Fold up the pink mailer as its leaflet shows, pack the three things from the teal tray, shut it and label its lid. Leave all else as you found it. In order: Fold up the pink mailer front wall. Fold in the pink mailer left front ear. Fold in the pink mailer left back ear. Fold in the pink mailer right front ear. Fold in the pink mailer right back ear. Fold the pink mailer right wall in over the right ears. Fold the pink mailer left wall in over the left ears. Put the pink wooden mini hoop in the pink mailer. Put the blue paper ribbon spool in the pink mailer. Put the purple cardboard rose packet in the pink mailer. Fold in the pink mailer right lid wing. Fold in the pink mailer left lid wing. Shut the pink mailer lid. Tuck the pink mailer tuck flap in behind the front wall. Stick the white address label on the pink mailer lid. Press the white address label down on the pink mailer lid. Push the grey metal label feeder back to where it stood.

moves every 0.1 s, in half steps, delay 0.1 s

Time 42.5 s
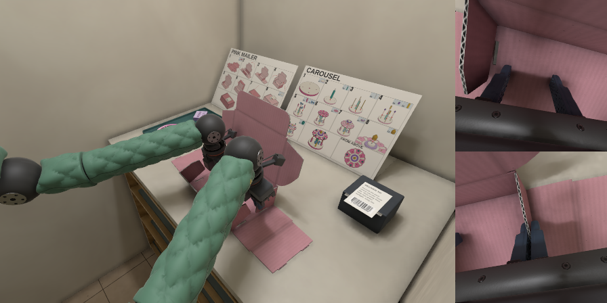C536 R518635377522596517561500420003e451600256 L491643414513599510561500421060e365599368

R498510501
L497498503503500497476
L494454502507502491500
L489410504512504482500
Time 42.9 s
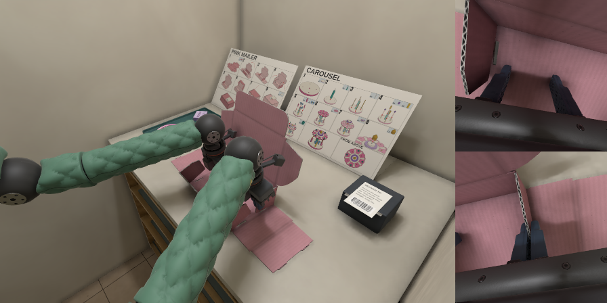C536 R518636378522596517561500421003e451601256 L491641414515598512560500420039e363600368

L481388506518502475500
L470406512523500471500
L467432520524500469500
L466464529523500467500
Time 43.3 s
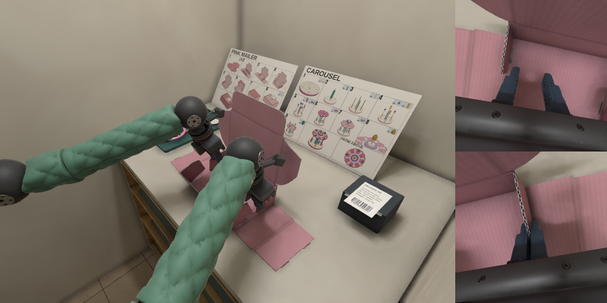C536 R518636378522596517561500421003e450601256 L486622418534590526559500419036e350602369

L467490535522500468500
L472524533518500475500
L484558519511500485500
L499578507
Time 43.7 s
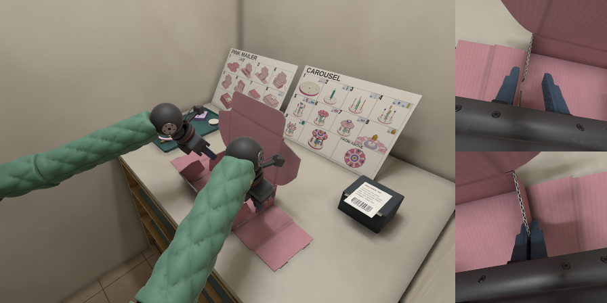C536 R518636378522596517561500421002e450601256 L481626424549580536559500419036e335604366

L511574506
L523558514502500499500
L532540522
L527524519
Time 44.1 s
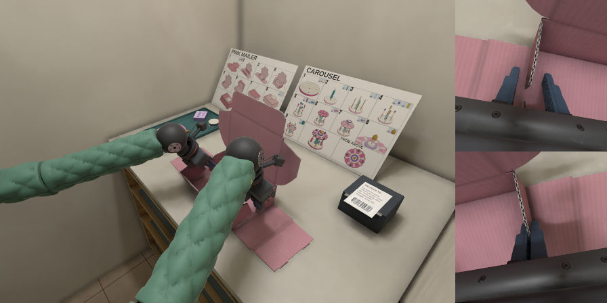C536 R518636378521596517561500421002e450600256 L486639427549579536559500419036e339604366

L512514508
hold
L499498496
hold
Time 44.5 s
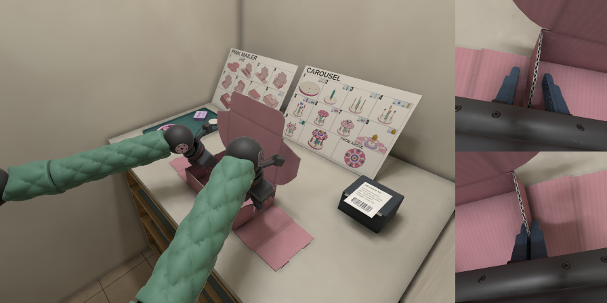C536 R518636378521596517561500421003e450601256 L487641429549579536559500419036e341604366

L499498496502500499464
hold
hold
hold
hold
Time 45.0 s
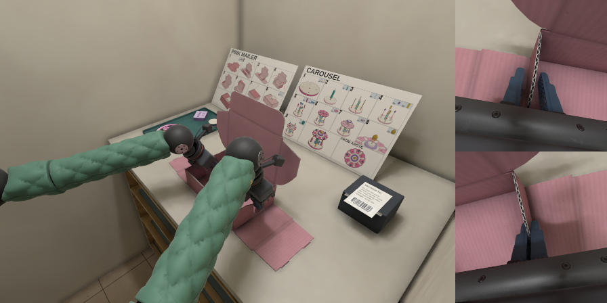C536 R518636378521596517561500421003e450601256 L487641429549579537559500420005e341604366

hold
hold
hold
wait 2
L499502492
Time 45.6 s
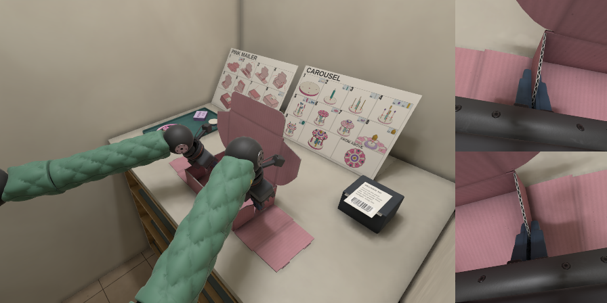C536 R518636378522596517561500421003e450601256 L487641429549579537560500420002e341604366

L493508492502496499500
L490512491
L493514492502496499500
L493514494500498500500
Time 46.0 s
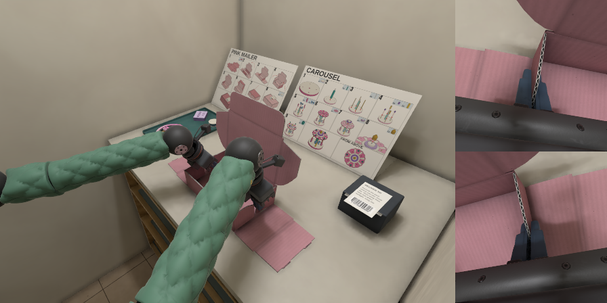C536 R518636377522596517561500421003e450600256 L486641429548579538562500421002e341604364

hold
L496512495500500500500
R499502498500500500540
R499502498500500500540
R499502498500500500540
R499500498500500500540
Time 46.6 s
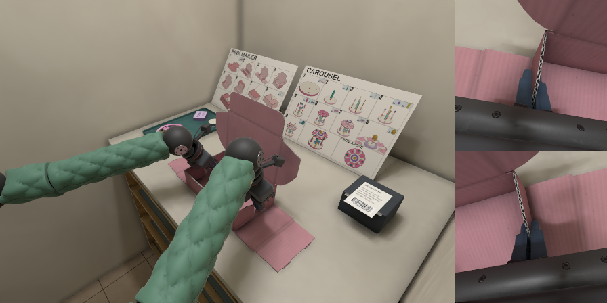C536 R518637377522596517561500421023e450601256 L486641429548579538562500421002e341604364

R500496500500500500536
R499496498
hold
hold
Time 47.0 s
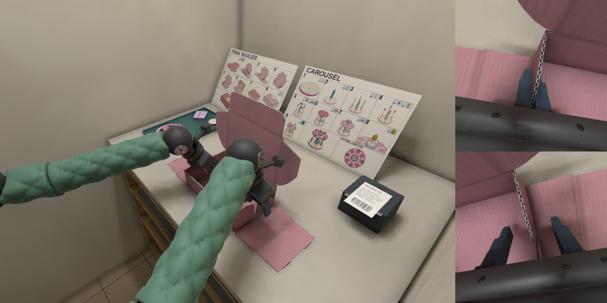C536 R518637378522596516561500421059e450601256 L486641429548579538562500421002e341604364

R496476495
R491440488502498499500
R497416477
R514416466502496499500
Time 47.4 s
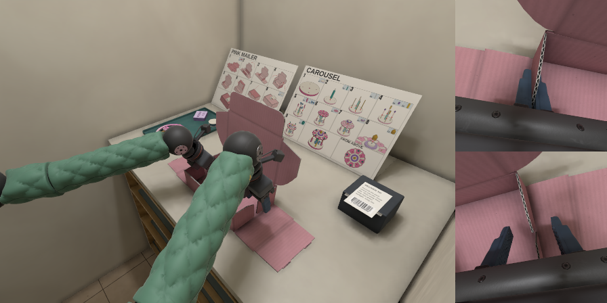C536 R517627375522596517562500421059e451601254 L486641429548579538562500421002e341604364

R536444455500496504500
R557476443496496510500
R565508437493498514500
R566524439491496516500
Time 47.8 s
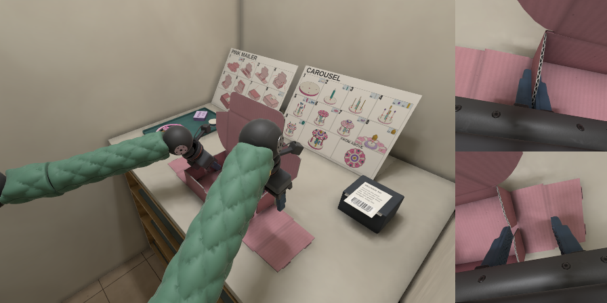C536 R527621365516597516564502423059e458599250 L486641429548579538562500421002e341604364

R563542447490494517500
R553560461490490517500
R545574471490490517500
R542582475490488517500
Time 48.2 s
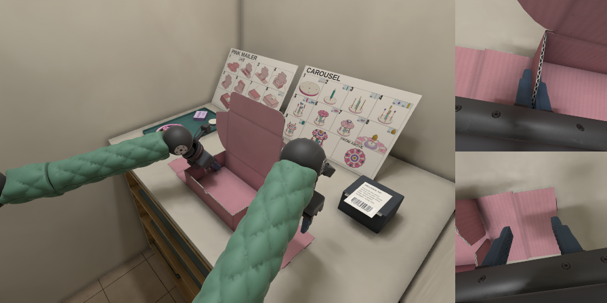C536 R539634356502600509568505427059e466596249 L486641429548579538562500421002e341604364

R530560484492490512500
R513528490
hold
R497496499500500500500
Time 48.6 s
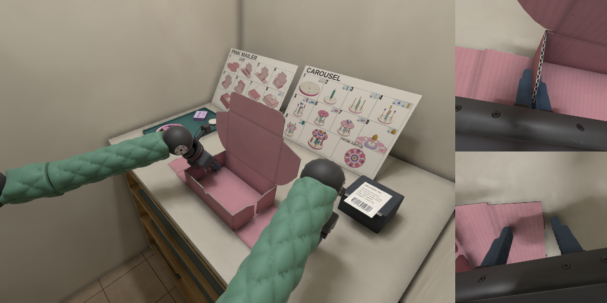C536 R544642354496600505571506430059e469594250 L486641429548579538562500421002e341604364

hold
R496502501
R493510505
R492512507
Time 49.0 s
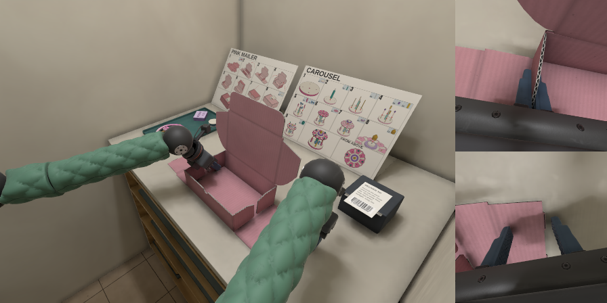C536 R543643354496600505571506430059e469594251 L486641429548579538562500421002e341604364

R492504507
R492498507
R492498507
R492498507
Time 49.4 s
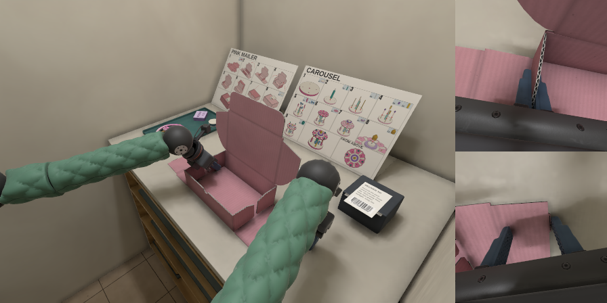C536 R542644355496600504571506429061e469594251 L486641429548579538562500421002e341604364

R492498507
hold
hold
R491498506507498497500
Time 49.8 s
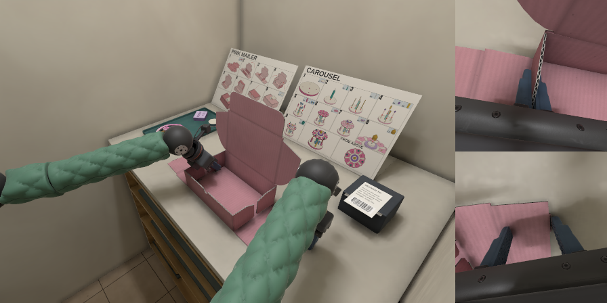C536 R542644356497600504570505429061e468594252 L486641429548579538562500422002e341604364

R491496506514498488500
R491496506522500480500
R491494504526500479500
R493494505521506483500
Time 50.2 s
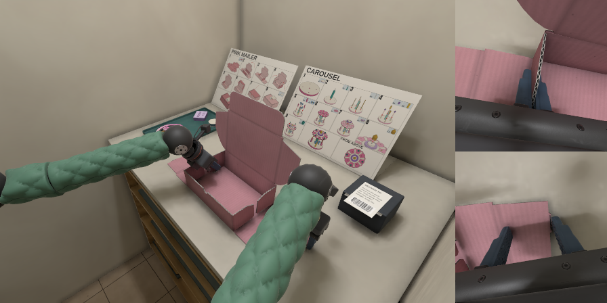C536 R542643356509598516571505430061e463598244 L486641429548579538562500422002e341604364

R497496510514520492500 L498514494
R498496512507524501500
R497498508503514503500
R494494507507502506500
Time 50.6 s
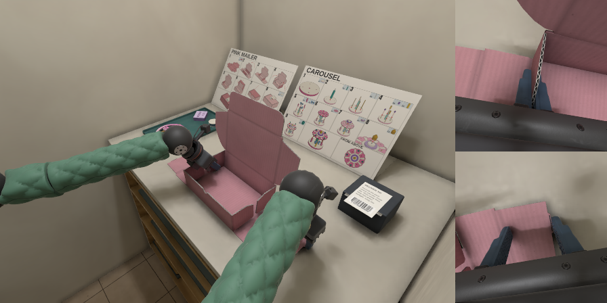C536 R542643357515597520562507421061e459599245 L486641429548579538562500422002e341604364

R493488505513498512500
R495480504518496519500
R493476505518494523500
R491472506516492524500
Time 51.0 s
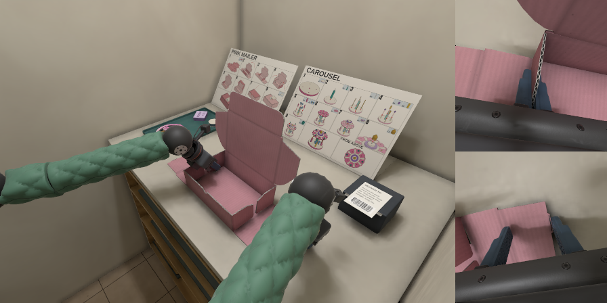C536 R542640356504596529562521424061e459599244 L486641429548579538562500422002e341604364

R490468508513490521500
R488454513509490516500
R481434518
R474424527503496503500
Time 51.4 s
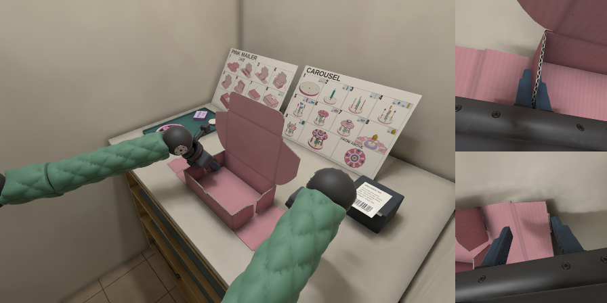C536 R541631358492594534563531429060e462598246 L486641429548579539563500422002e341604364

R468424534
R465428542
R460436546501498502500
R456446552500498500500
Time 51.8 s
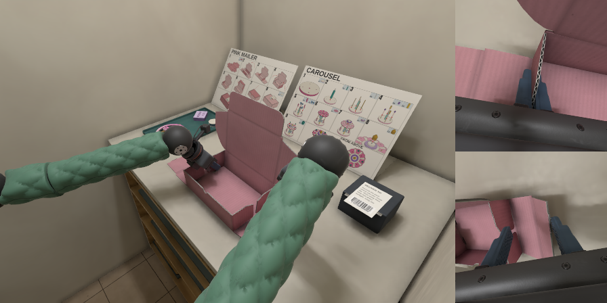C536 R535618365492594534563532429060e462597250 L486641429548579539563500422002e341604364

R455456555497500499500
R450464559497500497500
R450476559496500495500
R447490562494500496500
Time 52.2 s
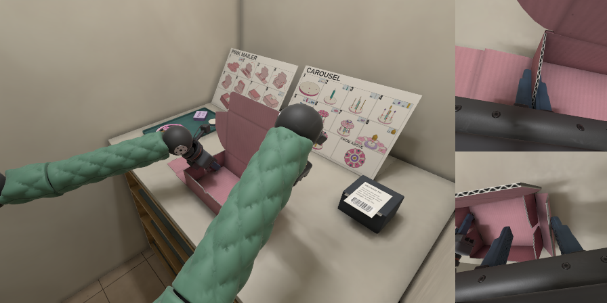C536 R524610378494595532564528429060e460595261 L486641429548579538562500422002e341604364

R449502561493502494500
R451518561493502494500
R451536556491502493500
R458554547491502493500
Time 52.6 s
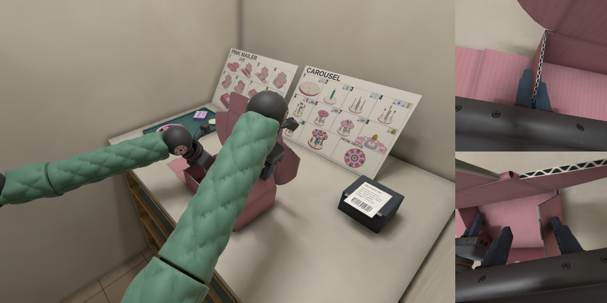C536 R514613391498597526564521426060e456594270 L486641429548579538562500422002e341604364

R468572534491502493500
R480566521493502494500
R490536508
hold
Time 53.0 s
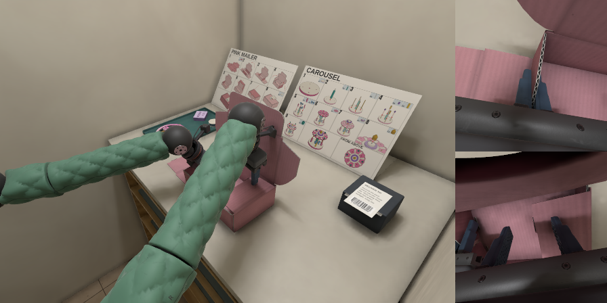C536 R509625397503598520564513425060e453594274 L486641429548579538562500422002e341604364

R500500496
R504482490
R513448480
R525428466503500503500
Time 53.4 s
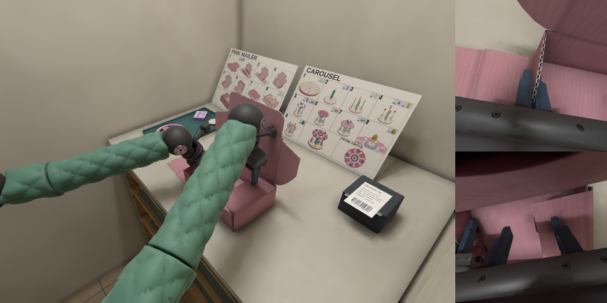C536 R510621395503598521564514425059e454594273 L486641429548579538562500422002e341604364

R539428452
R548442438503500503500
R557458428503500503500
R556480426504498505500
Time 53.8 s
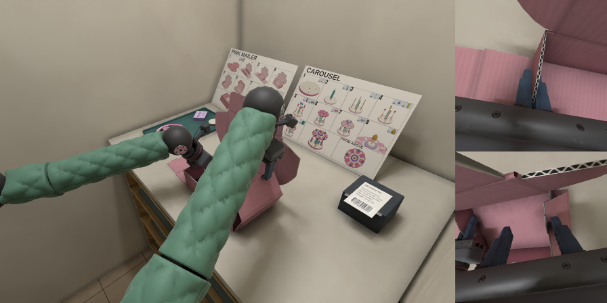C536 R520609384501597523564517425059e460594266 L486641429548579538562500422002e341604364

R563490421503498503500
R562498423505500502500
R562504423508500499500
R561508422509500496500
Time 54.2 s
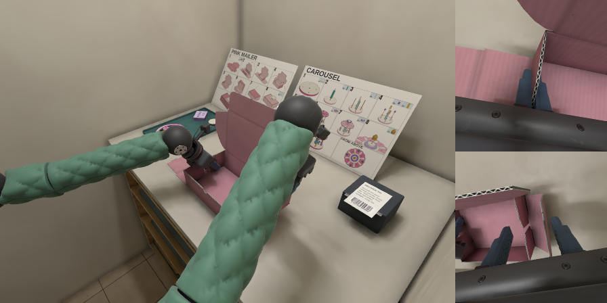C536 R533608368499596527564521427059e465595254 L486641429548579538562500422002e341604364

R560512424509498494500
R547510440507498497500
R525502471504500499500
R505500491
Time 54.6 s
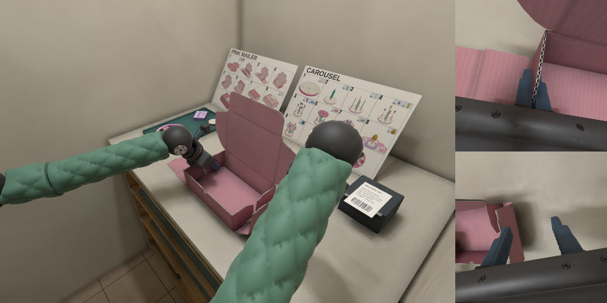C536 R543610356501595532566524428059e467596244 L486641429548579538562500422002e341604364

hold
hold
hold
hold
R497496499
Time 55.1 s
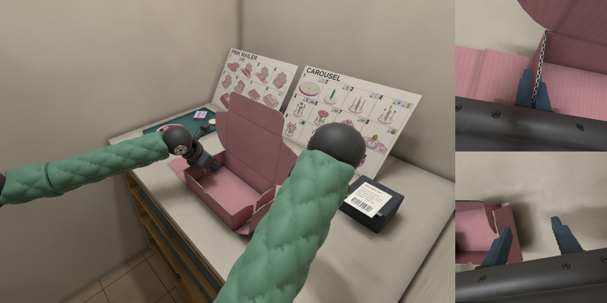C536 R543610356501595532565523428059e466596244 L486641429548579538562500422002e341604364

hold
hold
hold
R497532503502498499500
R493564514503498501500
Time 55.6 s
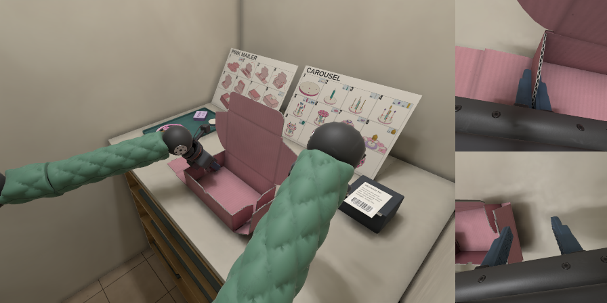C536 R543610356502595532566523428059e466596244 L486641429548579538562500422002e341604364

R482572525503498503500
R472550537506498504500
R456522552512496508500
R446496565515496511500
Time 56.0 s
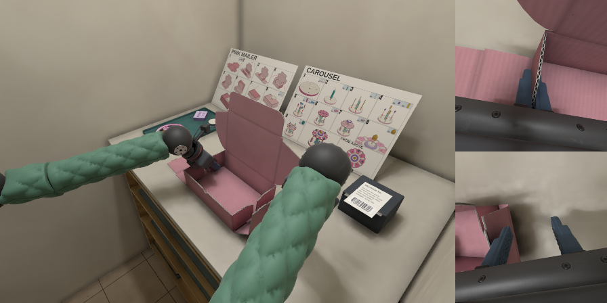C536 R538624362498594535566528430059e461598247 L486641429548579538562500422002e341604364

R442488571519496514500
R439496574519494516500
R440502571
R447504560500500500500 L498512494
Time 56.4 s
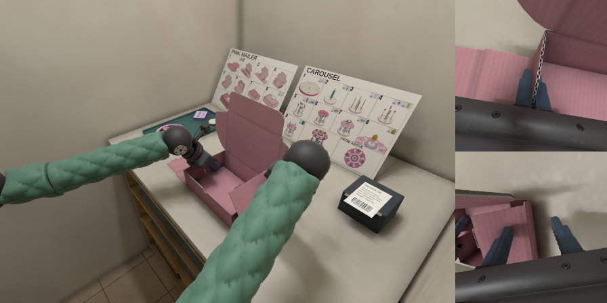C536 R526623377487588546565543437059e455599256 L486641429548579538562500422002e341604364

R458504540491504488500 L500504496499500503500
R476508516487506479500 L501498497496500506500
R488510503486508475500 L501496497
R491514499483508474500
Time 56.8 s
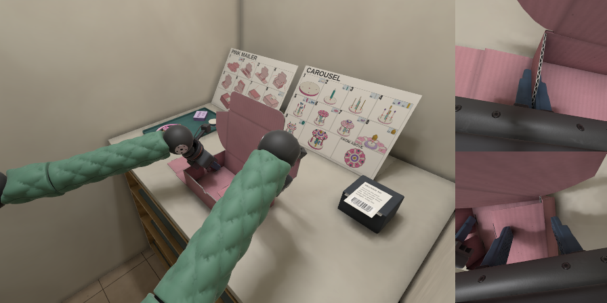C536 R519625385498591541567532433059e452600259 L486641429546580537562500422002e342604365

R493518499483508474500
R496522500483508474500
R496534500484508476500
R495548498483508479500
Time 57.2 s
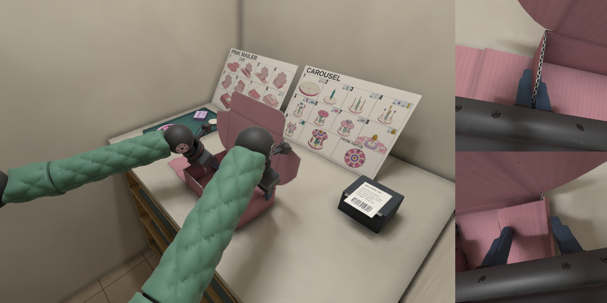C536 R518629385517594529566511426059e451600259 L486641429546580537562500422002e342604365

R496560495488506486500
R495560493
R497542493
R500514496500500500500
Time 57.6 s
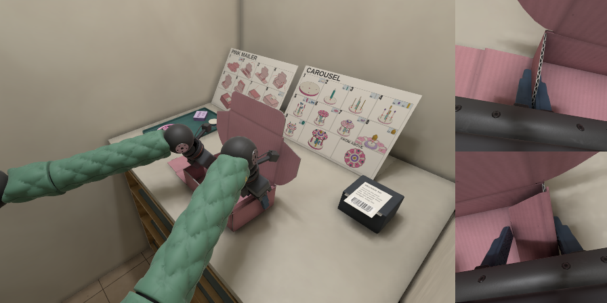C536 R517641385526594522564500423060e448601259 L486641429546581537562500422002e342604365

R501500497
hold
R502498495500500500490
R512498480500502500490
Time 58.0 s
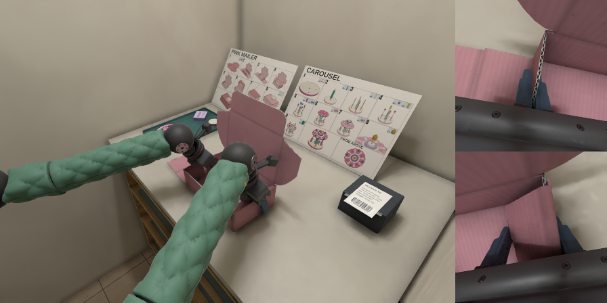C536 R517642385526594522564500423060e448601259 L486641429546581537562500422002e342604365

R522498468500502500490
R519496473500502500460
R510494483499500498460 L497498503
R503496492499500498460
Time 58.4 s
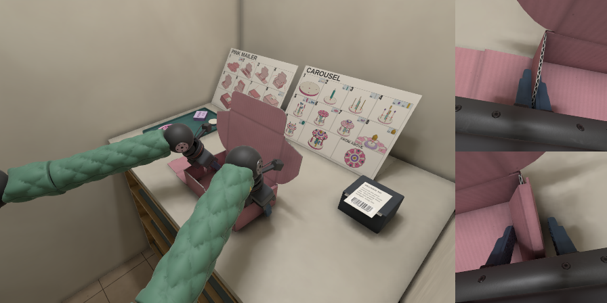C536 R520642381526594522563500423047e449601256 L486641428547581536562499421002e342604365

R502496495500500500462
hold
R498498501503500497500
R500502500510500487500
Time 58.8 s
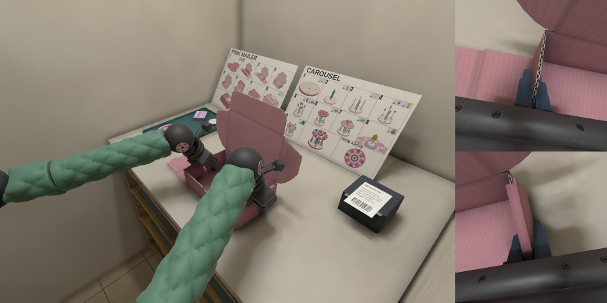C536 R521642380527594522564500423009e449601255 L486641429546581537563500422002e342604365

R501508502517502478497
R500514500516502481507
R500522500
R500530500509502490500
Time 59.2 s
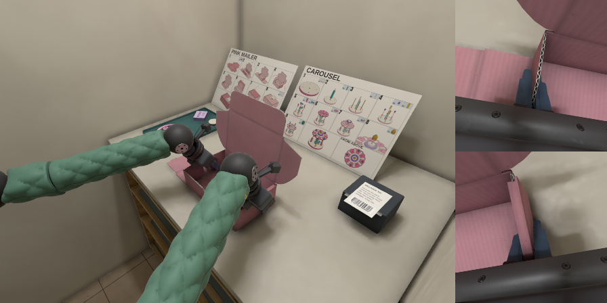C536 R521642381534590528564500423009e448602252 L486640429546580538563501422002e342604365

R498536501507502491500
hold
R497536499
hold
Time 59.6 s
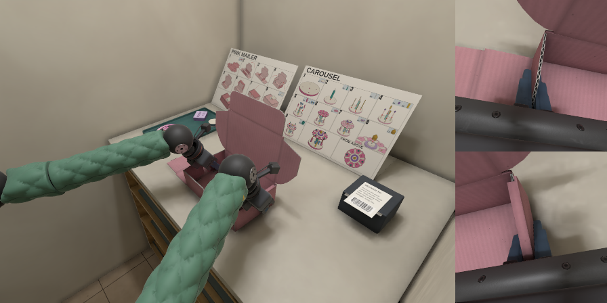C536 R521642381535589529564500423009e447602252 L486641429547580538563500422002e342604365

hold
hold
hold
hold
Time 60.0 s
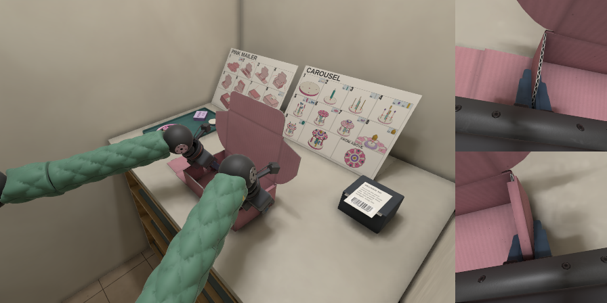C536 R521642381535589529564500423009e447602252 L486641429547580538563500422002e342604365

R501526504506498493500 L502496495497502503540
R503518507 L499490492497502503540
R503516507 L483462479496500506540
R505516507506498493500 L466430468493500509540
L464422474487500516530
L473434485479498523500
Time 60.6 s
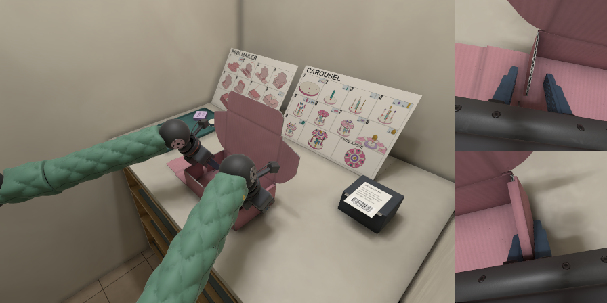C536 R521642381535589529565500424009e448602252 L481632425543583536563501422058e340604366

L481444497476496527500
L481452506477496529500
L467468530478498526500
L453486560478500522500
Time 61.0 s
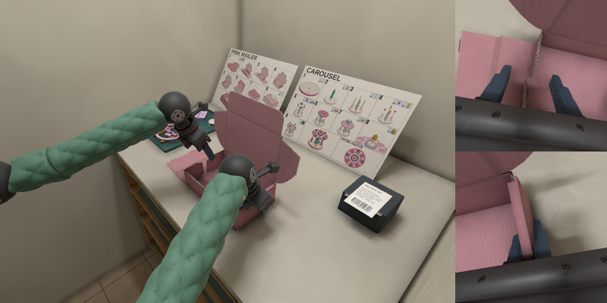C536 R521642381535589529565500424009e448602252 L476621426526594522564500423060e348601373

L446504580481502516500
L447522582482504514500
L461546574484506513500
L471570563484510515500
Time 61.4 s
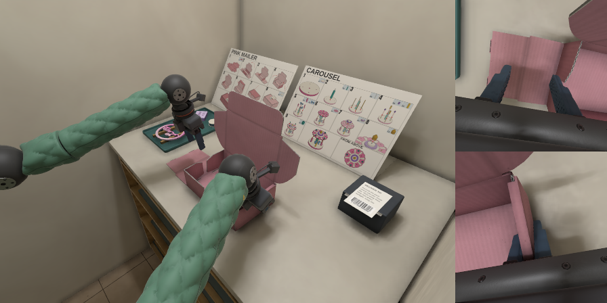C536 R521642381535589529565500424009e448602252 L466624442515598508563497422060e347596383

L480584553483512517500
L487580544485514517500
L493550526
R503516501505500496500 L495516509499502503500
